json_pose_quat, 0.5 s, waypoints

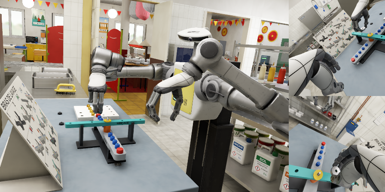R 609 155 159, 0 0 -100, 34 94 0, 21, tips 16 33 134, 26 70 135, 7 71 135, -11 47 60. L 464 451 221, 0 0 -100, -97 26 0, 36, tips 14 -24 134, 25 -77 135, 7 -77 135, -11 -77 131. Base. Camera 802 1064 440, -38 -90 -23, -92 37 9
{"right": {"position": [0.609, 0.155, 0.159], "rotation": [0.001, 0.172, 0.985, -0.001], "gripper": 0.021, "thumb": [0.016, 0.033, 0.134], "index": [0.026, 0.070, 0.135], "middle": [0.007, 0.071, 0.135], "ring": [-0.011, 0.047, 0.060]}, "left": {"position": [0.464, 0.451, 0.221], "rotation": [0.001, 0.609, -0.793, 0.000], "gripper": 0.036, "thumb": [0.014, -0.024, 0.134], "index": [0.025, -0.077, 0.135], "middle": [0.007, -0.077, 0.135], "ring": [-0.011, -0.077, 0.131]}, "base": [0.000, 0.000, 0.000]}

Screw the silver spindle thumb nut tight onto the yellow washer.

{"right": {"position": [0.614, 0.155, 0.156], "rotation": [0.000, 0.172, 0.985, -0.001], "gripper": 0.007, "thumb": [0.016, 0.049, 0.129], "index": [0.025, 0.062, 0.132], "middle": [0.006, 0.062, 0.132]}, "left": {"position": [0.469, 0.451, 0.219], "rotation": [-0.002, 0.613, -0.790, 0.001], "gripper": 0.037, "thumb": [0.014, -0.024, 0.133], "index": [0.026, -0.077, 0.136], "middle": [0.007, -0.076, 0.135], "ring": [-0.011, -0.077, 0.132]}, "base": [-0.040, 0.001, 0.000]}
